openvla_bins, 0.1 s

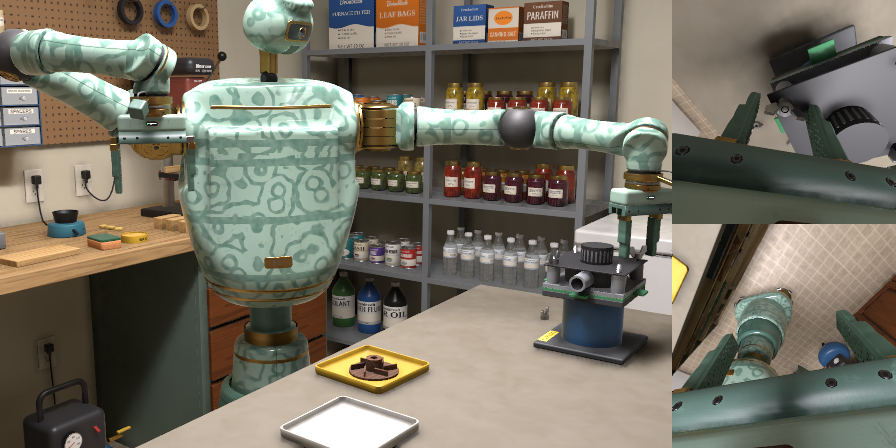R -313 -67 1296, 0 98 18, -98 4 -21, 110. L 582 51 1445, 0 98 18, -95 6 -32, 52. Base. Camera 493, 0 -98 -18

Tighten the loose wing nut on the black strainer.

128 128 128 128 128 128 255 128 122 127 128 128 128 120 128 128 128
